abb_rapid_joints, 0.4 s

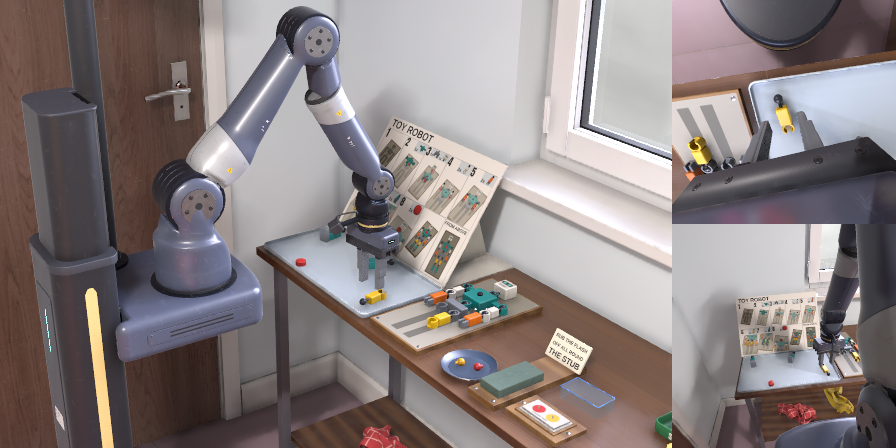R joints 7 47 104 0 30 163, 442 -43 59, 0 0 -100, -17 99 0, 38. Torso joints 463. Base. Camera -629 -1614 1032, 48 77 -41, 85 -53 0
MoveAbsJ [6.6,46.8,103.6,0.4,29.6,163.5], vmax, fine, tool0;
g_MoveTo 38.0;
Set_torso [463.1];
Set_base [0.0,0.0,0.0];

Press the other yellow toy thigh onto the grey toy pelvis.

MoveAbsJ [7.0,51.0,102.8,0.4,26.3,163.1], vmax, fine, tool0;
